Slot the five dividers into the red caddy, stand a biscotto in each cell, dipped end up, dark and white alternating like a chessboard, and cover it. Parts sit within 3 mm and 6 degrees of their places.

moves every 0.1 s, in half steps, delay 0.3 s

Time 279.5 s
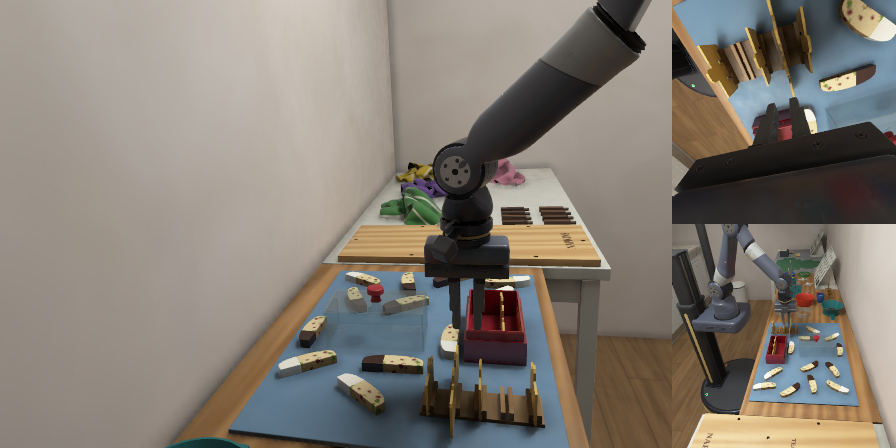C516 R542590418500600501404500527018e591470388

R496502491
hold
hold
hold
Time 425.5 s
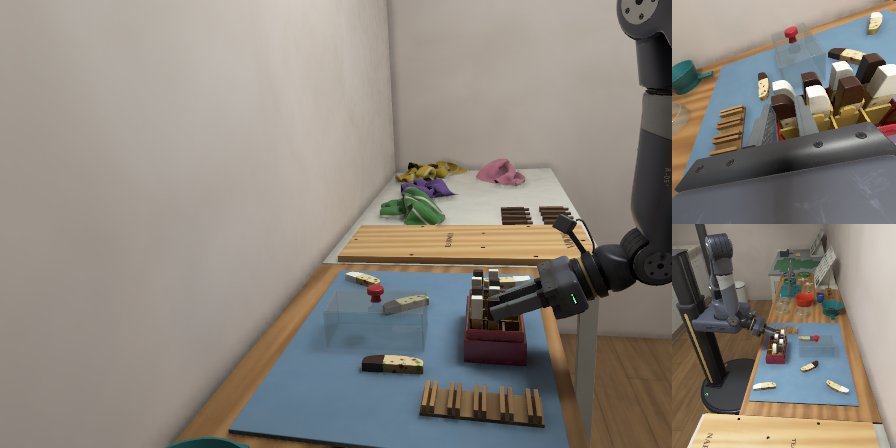C516 R557592438411540524527501596030e609485425

R515446501
R506434507500498500500
R491426516499496496500
R476426528498494492505
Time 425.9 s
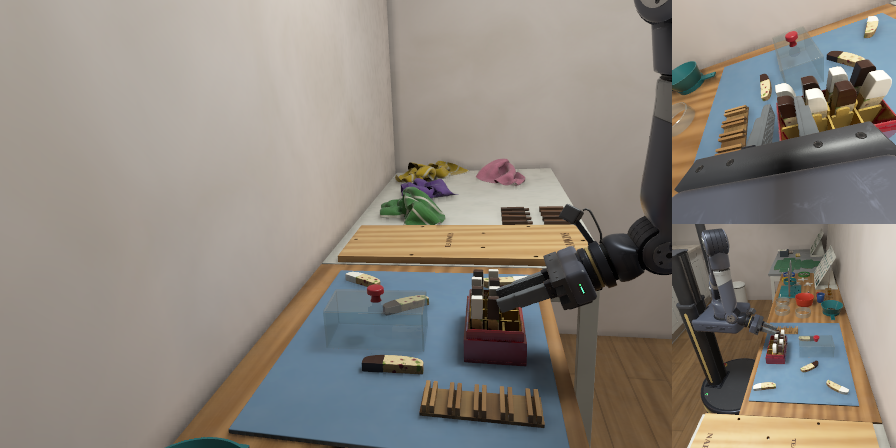C516 R560588437412541524527501596030e613479420

R455436539499490486500
R444450550499486478508
R437472559499482467500
R435488568501480461503
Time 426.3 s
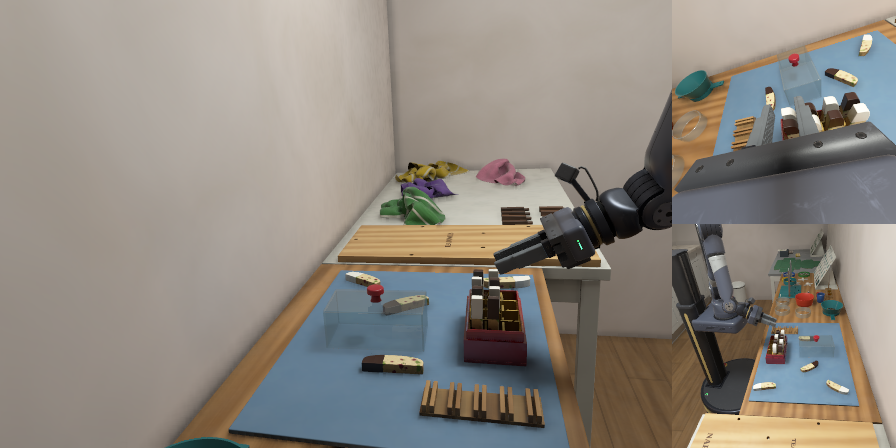C516 R557571442413544520523501597035e617466398

R435506574504478454500
R436522578507478449500
R440540577507478449500
R443552574507478449500
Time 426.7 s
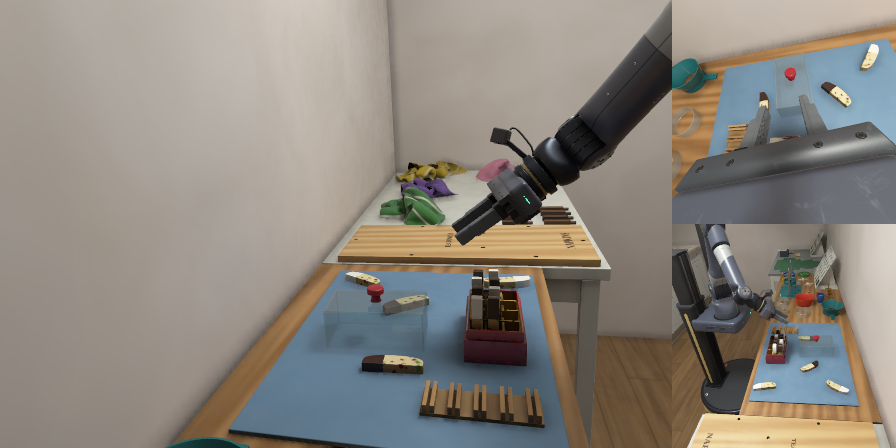C516 R543566455425566508508496600042e610467399

R452564568505478450500
R459574565505478448500
R467582555505478450500
R475584545506480454500
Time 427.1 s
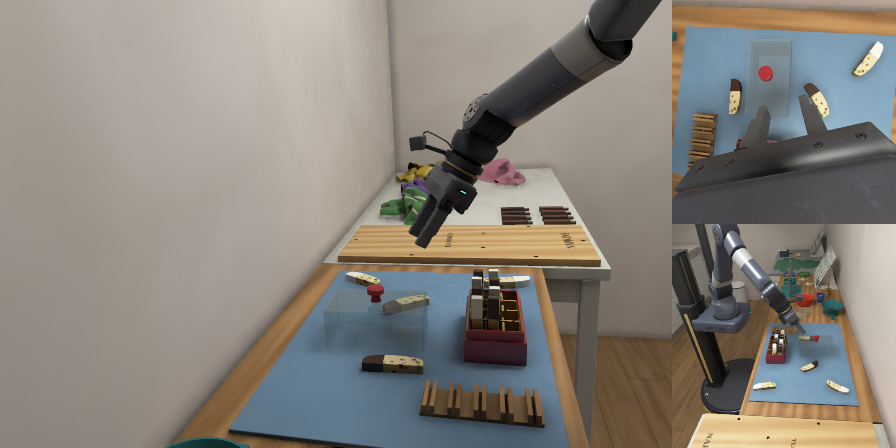C516 R529575472454589501488493599042e594481413

R485580532506484462500
R493566522504490474500
R496546511503494485500
R499528504503496493500
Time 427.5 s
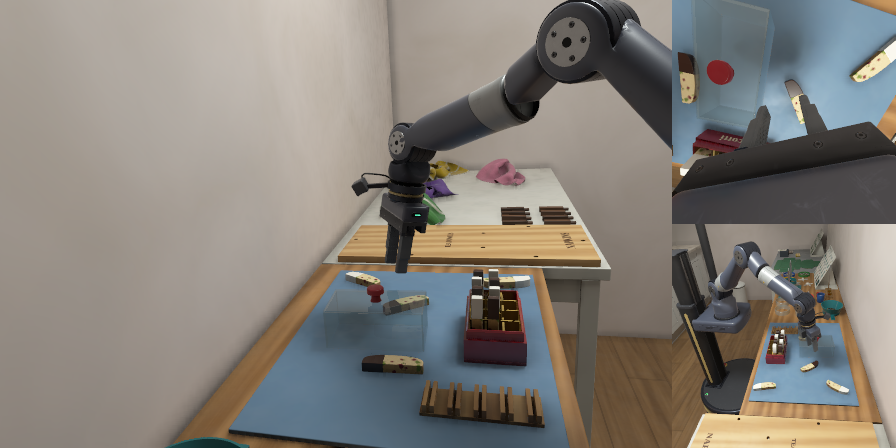C516 R523594483490599499470498595042e577503424

R500514502502498498500
hold
R502498498500500500500
hold
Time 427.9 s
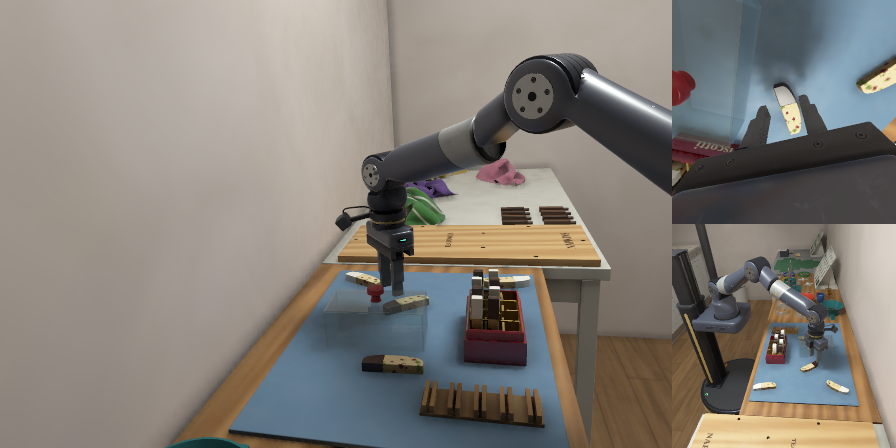C516 R522603485500600500466500594042e573511426

hold
R500498500
R500502500
R500508500
R500514502
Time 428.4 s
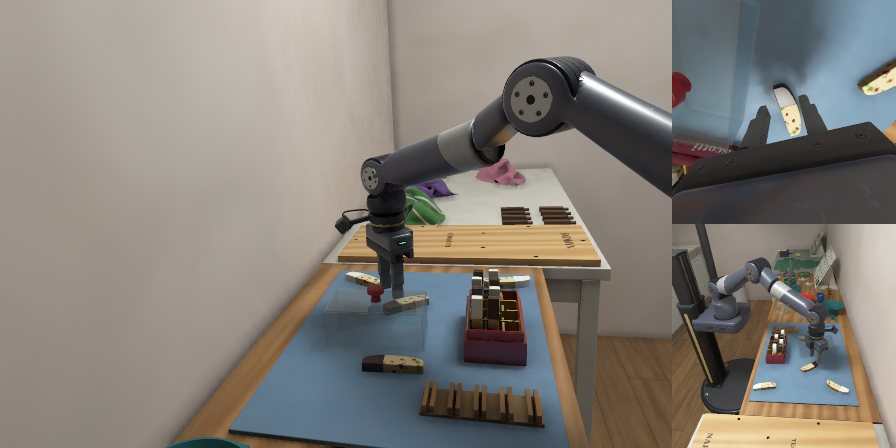C516 R522604485501600500466500594042e573512426

R500522502
R500528502500502500500
R500530500
R502524500
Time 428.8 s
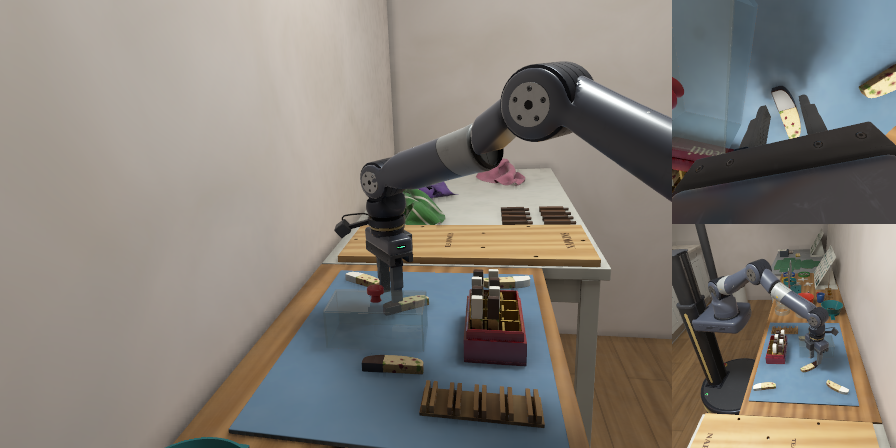C516 R521607486501600500466500594042e572514427

R502518498
R502510498
hold
hold
